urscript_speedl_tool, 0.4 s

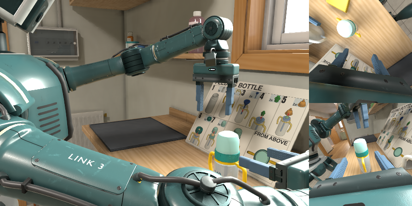R 226 215 491, -50 9 86, 86 -1 50, 82. L 162 143 651, 0 100 -1, -81 0 59, 70. Base. Camera 1244, 0 19 98, 100 0 0

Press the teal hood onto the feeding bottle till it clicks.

halt
